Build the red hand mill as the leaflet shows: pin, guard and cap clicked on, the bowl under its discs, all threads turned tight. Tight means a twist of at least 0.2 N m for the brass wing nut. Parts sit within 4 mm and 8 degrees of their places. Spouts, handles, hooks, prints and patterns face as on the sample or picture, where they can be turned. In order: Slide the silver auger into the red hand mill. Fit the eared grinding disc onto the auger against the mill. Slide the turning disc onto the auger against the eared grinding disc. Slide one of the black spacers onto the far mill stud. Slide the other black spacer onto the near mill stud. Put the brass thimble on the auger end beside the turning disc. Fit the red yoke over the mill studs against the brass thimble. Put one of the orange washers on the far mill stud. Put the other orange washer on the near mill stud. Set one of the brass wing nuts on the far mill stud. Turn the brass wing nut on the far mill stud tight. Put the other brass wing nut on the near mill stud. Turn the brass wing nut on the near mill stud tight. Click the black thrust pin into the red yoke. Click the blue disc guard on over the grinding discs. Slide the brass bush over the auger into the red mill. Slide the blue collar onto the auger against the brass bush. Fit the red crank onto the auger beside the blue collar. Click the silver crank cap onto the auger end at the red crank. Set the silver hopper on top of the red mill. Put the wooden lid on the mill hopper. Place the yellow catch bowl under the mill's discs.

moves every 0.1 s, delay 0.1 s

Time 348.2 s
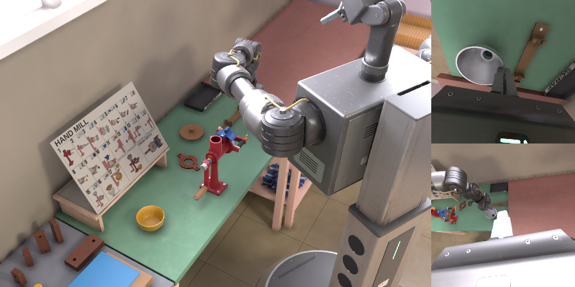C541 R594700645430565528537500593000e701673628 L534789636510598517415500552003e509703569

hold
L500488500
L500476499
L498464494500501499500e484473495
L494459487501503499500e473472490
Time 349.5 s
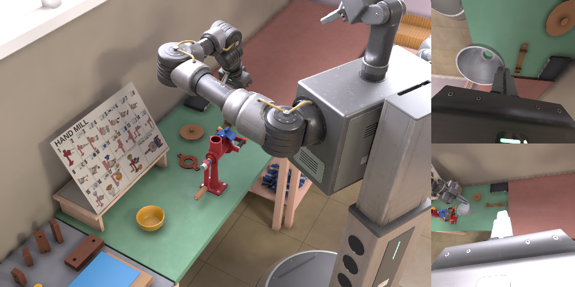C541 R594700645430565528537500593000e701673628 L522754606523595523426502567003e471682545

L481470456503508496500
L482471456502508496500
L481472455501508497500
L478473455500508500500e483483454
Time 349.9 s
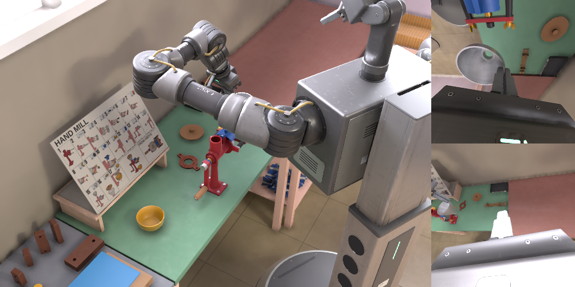C541 R594700645430565528537500593000e701673628 L512740585530592524435502576003e455676520

L475475455498509504500e490470457
L474477456496510507500e496464462
L475480459494510509500e501463469
L477486465494508509500e505466476
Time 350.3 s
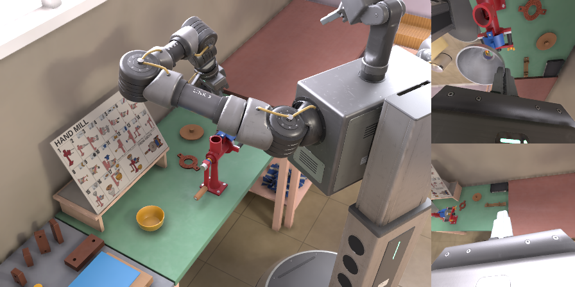C541 R594700645430565528537500593000e701673628 L502730567525596516446500584003e453663503

L481497473495506507500e505475483
L486507481496505505500e503485490
L492513490e501497497
L497514497499501501500e499504501
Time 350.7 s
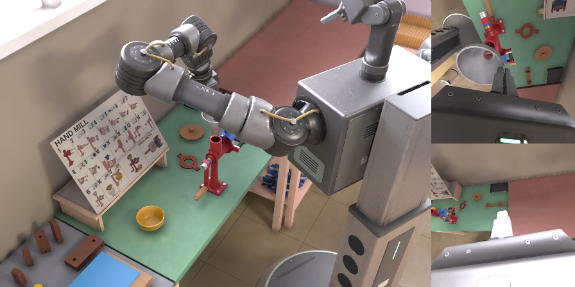C541 R594700645430565528537500593000e701673628 L496731559518598510452500588003e454656498

L500510499
hold
hold
hold
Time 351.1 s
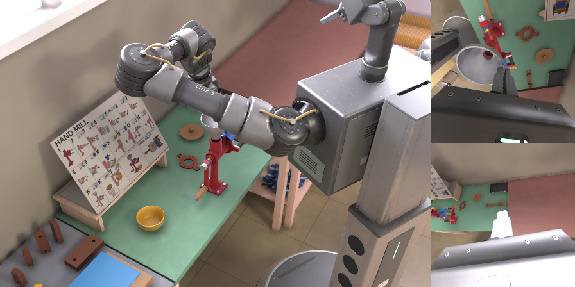C541 R594700645430565528537500593000e701673628 L495735558517598509452500588003e453657498

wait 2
L500500500
L501501500499500500500
L502502500
L502503500499500499500
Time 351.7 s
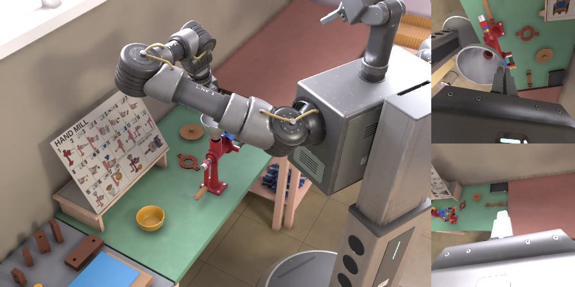C541 R594700645430565528537500593000e701673628 L495735558517598509452500588003e453657499

L501504499
L500505499
L500505499
L500505500
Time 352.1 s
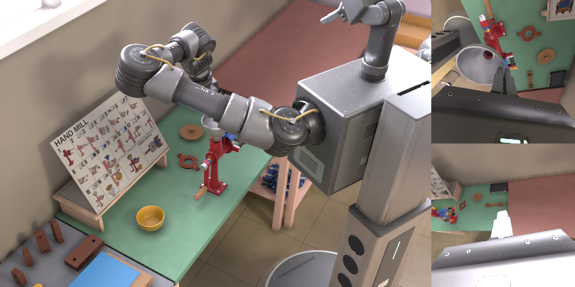C541 R594700645430565528537500593000e701673628 L496737558518598508452501588003e453658499

L500505500
L500505500
L500505500
L500505500
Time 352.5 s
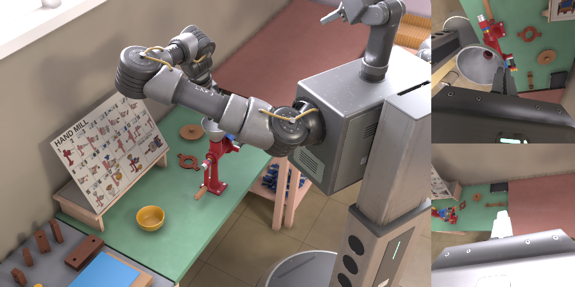C541 R594700645430565528537500593000e701673628 L496739558518598508452501588004e453660500

hold
L500499500
hold
hold
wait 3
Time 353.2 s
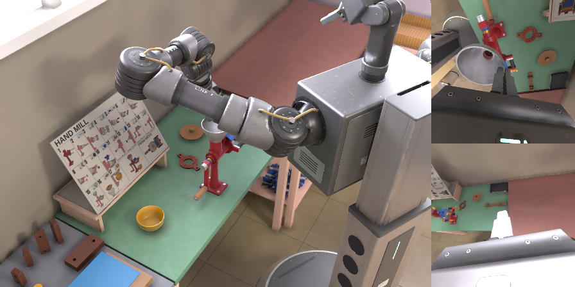C541 R594700645430565528537500593000e701673628 L496740558518598508452501588004e453661500

L500500500500500500517
hold
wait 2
L501500499
hold
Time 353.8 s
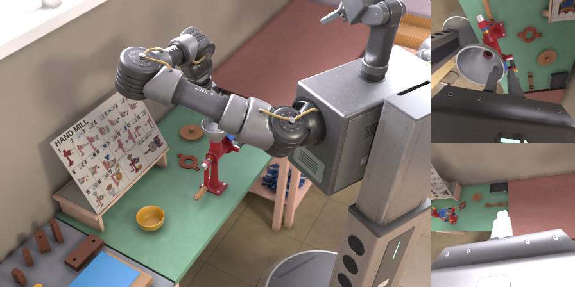C541 R594700645430565528537500593000e701673628 L496740558518598508452501588021e453661500

L500500500
hold
hold
L498490499500500500514
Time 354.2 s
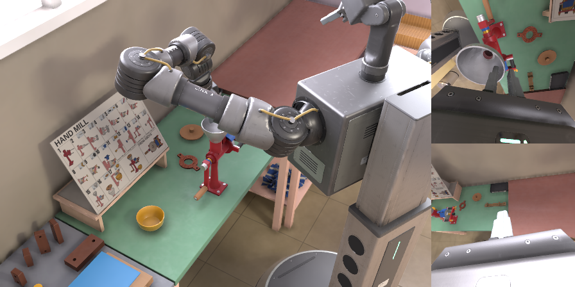C541 R594700645430565528537500593000e701673628 L496740558518598508452501588021e453661500

L496480499
L494479502500499501500
L492486508500498501500
L490498516500497500500
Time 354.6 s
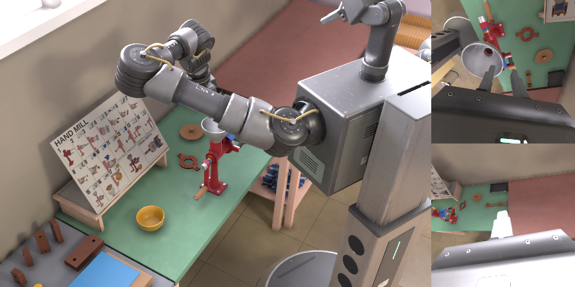C541 R594700645430565528537500593000e701673628 L494734559517598509451501587035e453658499

L489511523500497500500
L487522529500496501500
L485527534501495501500
L484530537501495501500e505514529
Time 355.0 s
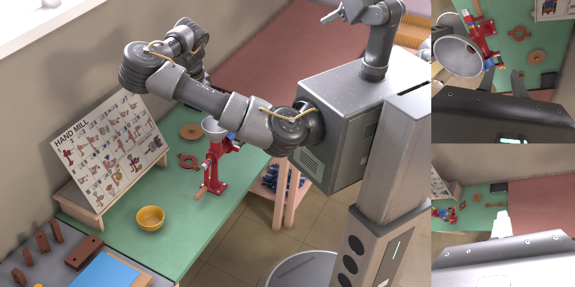C541 R594700645430565528537500593000e701673628 L489739569517598509447501585035e454660505

L484532539501495501500e507515532
L485533539501495501500e508518533
L487533538
L488534538501498500500
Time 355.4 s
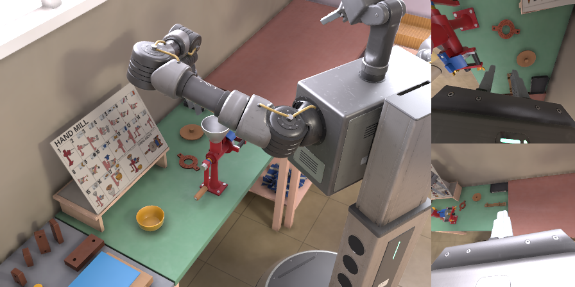C541 R594700645430565528537500593000e701673628 L482753586515598511441500581035e457666519

L488535538
L489536537
L490536537
L491537536
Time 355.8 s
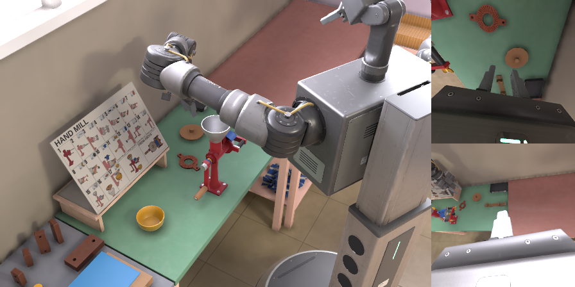C541 R594700645430565528537500593000e701673628 L478768602516598511440500580035e463677533

L493536534501500500500
L496534526
L499531518501501500500
L501525510
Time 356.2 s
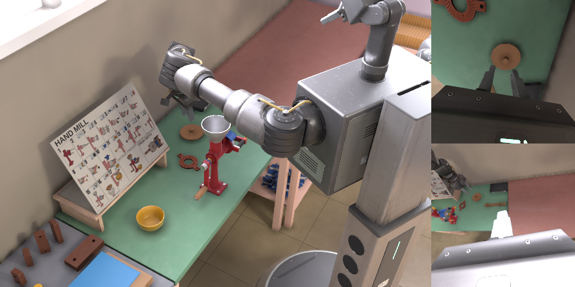C541 R594700645430565528537500593000e701673628 L475783614516598511440500580035e473689548

L501516505
L501508501
hold
L500500500
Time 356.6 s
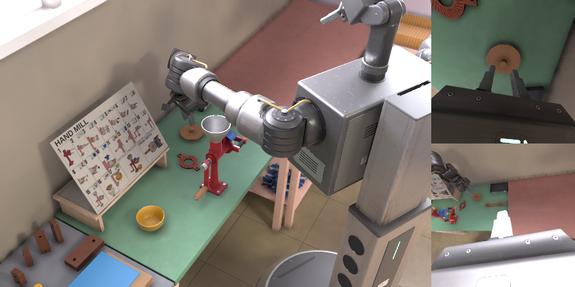C541 R594700645430565528537500593000e701673628 L476789616516598512441500581035e478695551

hold
hold
L501509501
L502518503
L503523503
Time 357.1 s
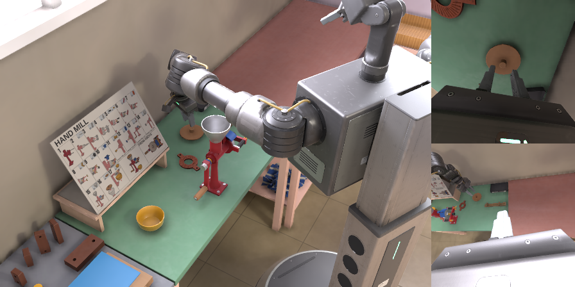C541 R594700645430565528537500593000e701673628 L476791617516598512441500581035e478696552

L503521503
L503519502
L502514502
L502508501
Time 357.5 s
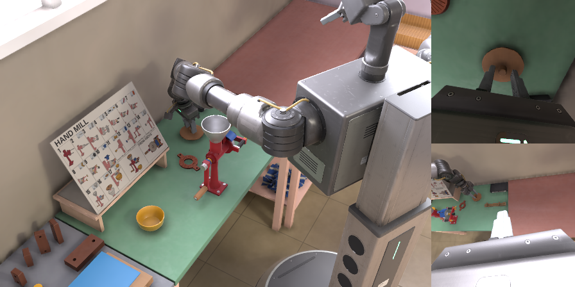C541 R594700645430565528537500593000e701673628 L477800618516598512441500581035e482703554

hold
hold
hold
L500499499500500500472
hold
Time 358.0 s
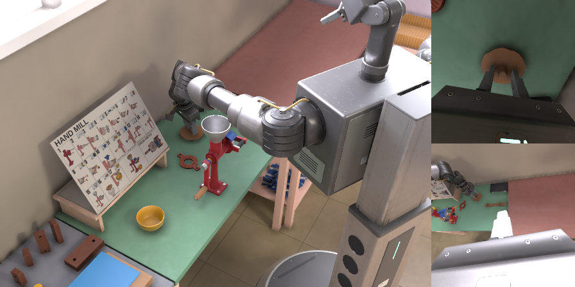C541 R594700645430565528537500593000e701673628 L477801618516598512441500581035e484705555

hold
hold
hold
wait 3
L498490499
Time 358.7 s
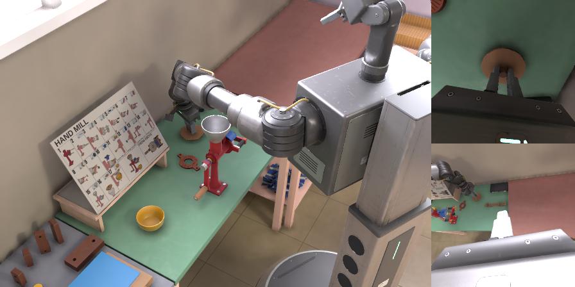C541 R594700645430565528537500593000e701673628 L477801618516598512441500581017e483705555

L496478497e489479494
L496466494500501500500
L498458491500503500500
L502453486500508500500
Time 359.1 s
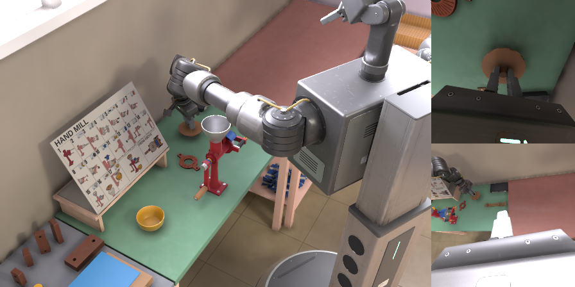C541 R594700645430565528537500593000e701673628 L476791616516598512442499581017e477694551

L506452482501512500500
L509453479501514501500
L511453478501515501500
L512454478501516500500e489460477
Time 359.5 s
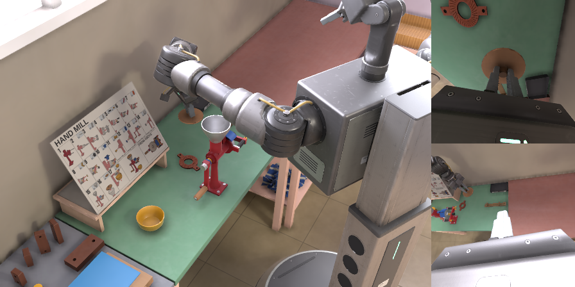C541 R594700645430565528537500593000e701673628 L478773610516598511454498589017e470681543

L512454478502517500500e492462478
L513454477501517500500
L513454476501516501500
L513457472501516501500
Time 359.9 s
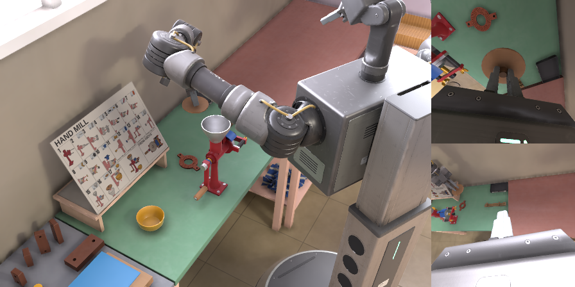C541 R594700645430565528537500593000e701673628 L483753600518598510477495597017e466666534

L513459468500517500500
L514464464499517500500
L515469460499517500500e497475472
L515476456498516500500e496479470
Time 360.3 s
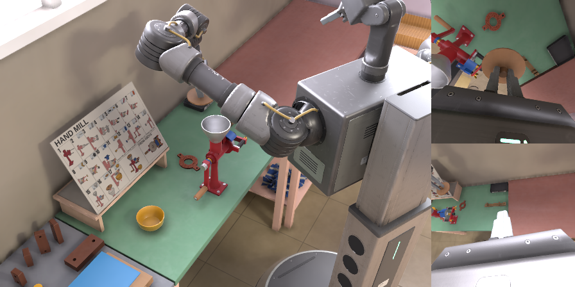C541 R594700645430565528537500593000e701673628 L489736587518598506501493600017e464654522

L515480452497515500500e495483469
L515485451497515499500e495488470
L515488451496514499500
L513492456496512500500
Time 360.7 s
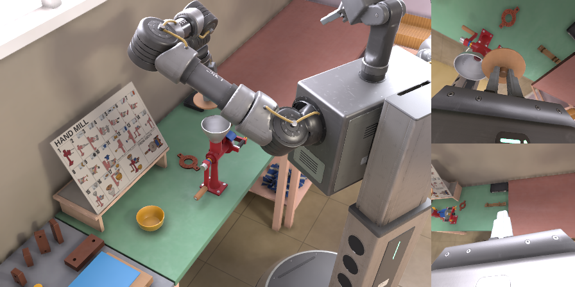C541 R594700645430565528537500593000e701673628 L495727567519598500523496597017e462646509

L511495463497510500500
L508504472498508500500
L506512481498506499500
L503516490
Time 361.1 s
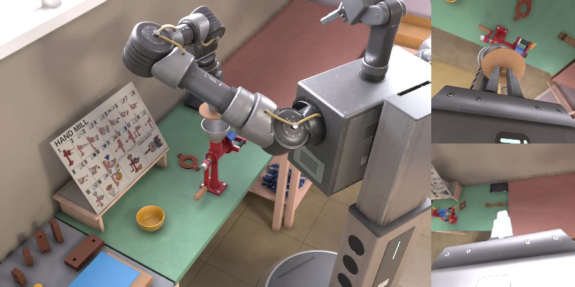C541 R594700645430565528537500593000e701673628 L500726550517598493539499592017e459646500

L501514497
L500508499
hold
L501500500
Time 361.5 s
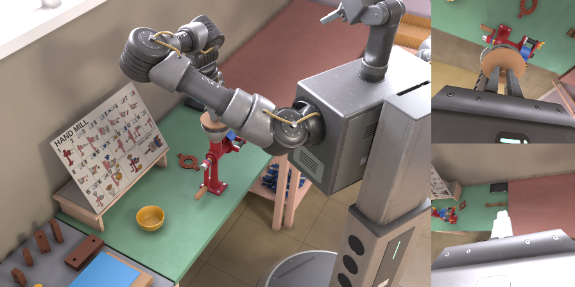C541 R594700645430565528537500593000e701673628 L500731548518598492540500592017e458648501

hold
hold
hold
L500500500
L500501500
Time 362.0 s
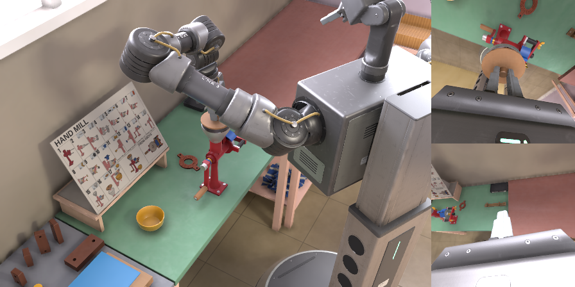C541 R594700645430565528537500593000e701673628 L501731549518598492540500592017e458648501

L500502500
L501503500501500501500
L501503499
L501503499500500500500e501498501
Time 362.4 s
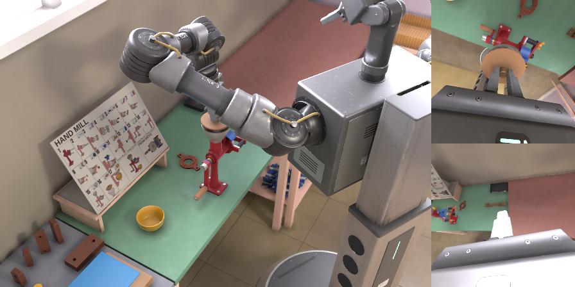C541 R594700645430565528537500593000e701673628 L501733549517598493540500592017e458649501

L500504500
L500504500
L500504500
L500504500
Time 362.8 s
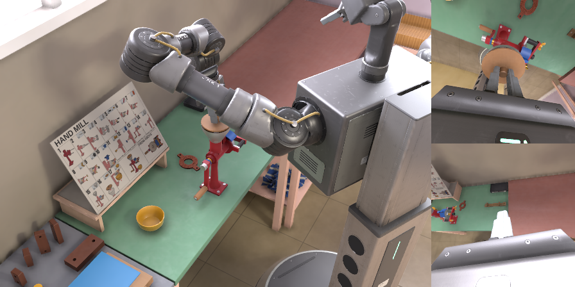C541 R594700645430565528537500593000e701673628 L501734548518598492540500592017e458649502

L500503500
hold
hold
L500500500
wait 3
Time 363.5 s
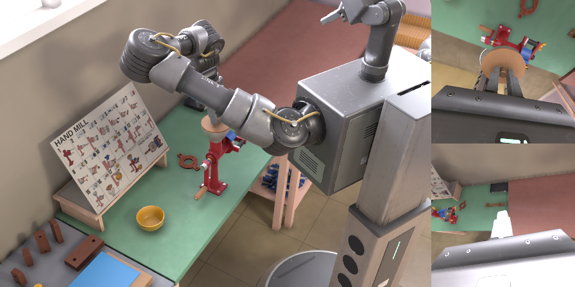C541 R594700645430565528537500593000e701673628 L501735549518598492540500592017e458649502

L500500500500500500514
hold
hold
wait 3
L500489499500500500496
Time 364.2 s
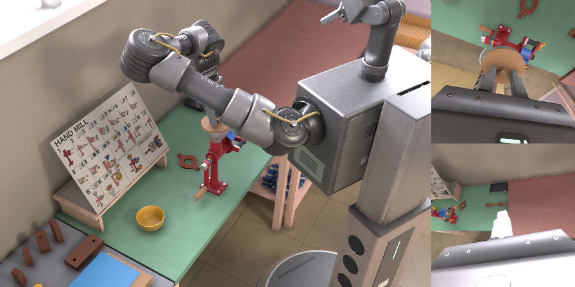C541 R594700645430565528537500593000e701673628 L501735549518598492540500592031e458650502

L499479500
L496477501501501501500
L492481503502503502500
L485492507504505504500
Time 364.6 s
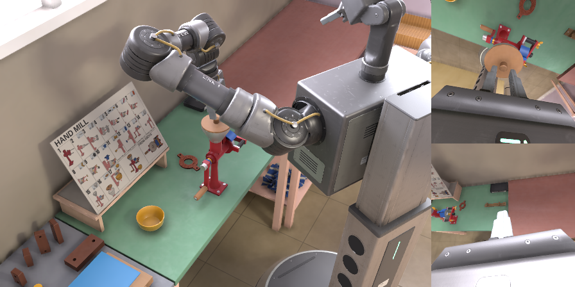C541 R594700645430565528537500593000e701673628 L500728549517598493540499591027e459646500

L478504511506507505500
L470514514508508507500
L465520515510510509500e493511495
L463523517511511509500e492513494
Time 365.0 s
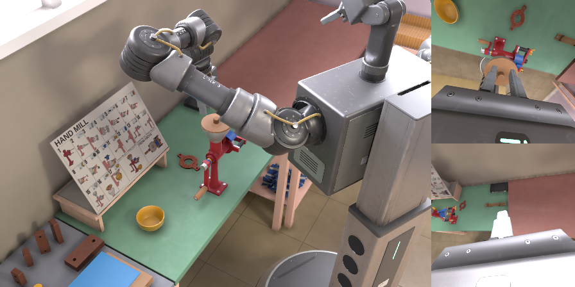C541 R594700645430565528537500593000e701673628 L491729553510600500549495587027e458647498

L462523517511512509500
L466520515510510509500
L472516513509508507500
L480512510507506505500
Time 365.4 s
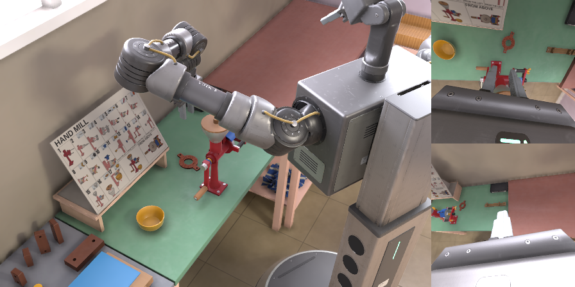C541 R594700645430565528537500593000e701673628 L476738560499599514563490577027e455653496

L487508507505504504500
L493504503
hold
hold
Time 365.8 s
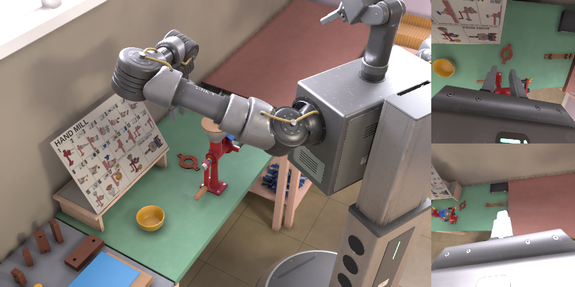C541 R594700645430565528537500593000e701673628 L469742563494597522569488572027e453657494

hold
B500500503
B500500512
B500500525
L499500499 B500500537
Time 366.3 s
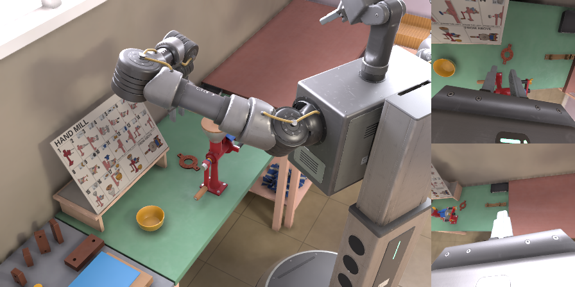C541 R593700645429565527536500593000e699673629 L469742561494597522568488573027e453657492

R498500499 L499500498 B500500548
R498500499 L499500498 B500500558
B500500566
R499499499 L500500499 B500500571
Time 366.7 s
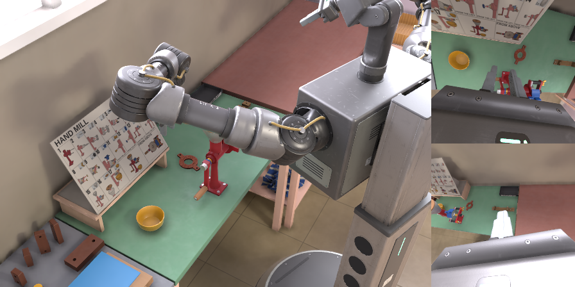C541 R572700642426565517522500597000e680673641 L461742542491597520557488581027e455657470

B500500574
B500500575
R500500500 B500500575
B500500572
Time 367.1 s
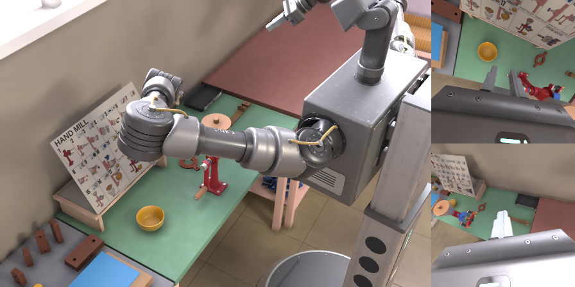C541 R541700631424565500500500600000e647673654 L456742509487597518538488592027e465657438

B500500566
B500500558
B500500548
R502500501 B500500538
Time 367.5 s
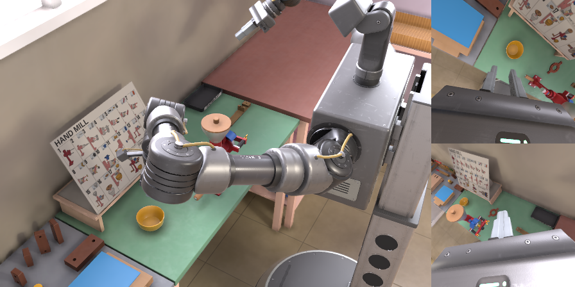C541 R516700615426565485480500598000e615673659 L457742478483597515518488598027e481657411

B500500526
L500499502 B500500514
R501500502
R501500502 L500500502
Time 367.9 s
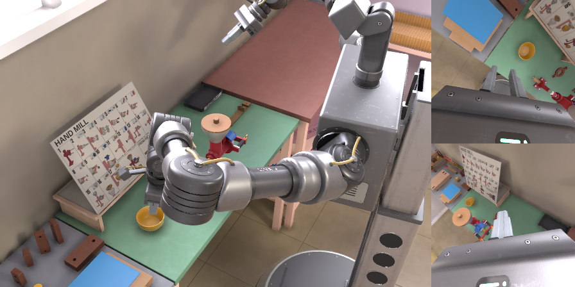C541 R507700607427565479472500596000e601673660 L459742466482597514510488599027e489657400

hold
hold
hold
L501505503501503503500
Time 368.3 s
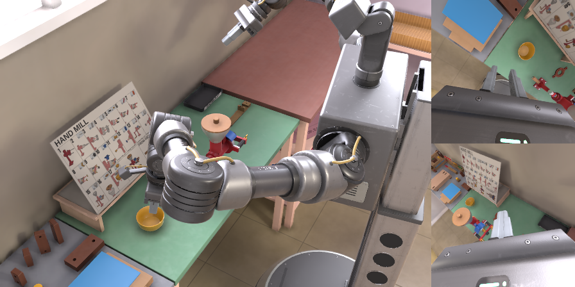C541 R507700608427565479472500596000e602673660 L459742466482597513510488599027e489657401

L501511508502505506500
L502518512502508510500
L502522514503510512500
L503524515504511513500
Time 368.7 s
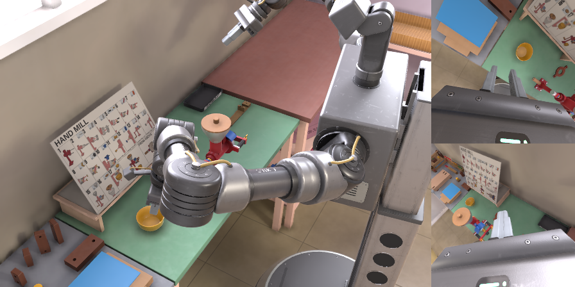C541 R507700607427565479472500596000e602673660 L460746469475595517518487598027e487660401

L504525516504512514500
L504524517504512515500
L504525518505513515500
L504525518505513515500e496534495
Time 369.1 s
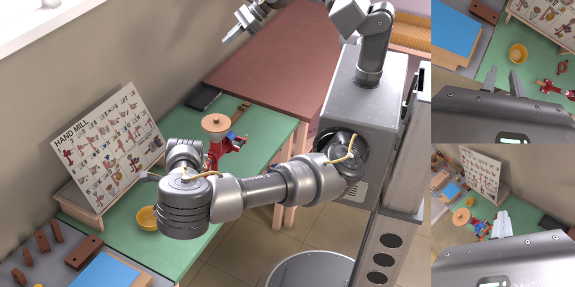C541 R507700607427565479472500596000e602673660 L461757476460587527537488592027e484670401

L504525517504512514500e500538492
L505525517504512514500e504547486
L505525518505513515500e511554478
L505525518505513515500e518560478
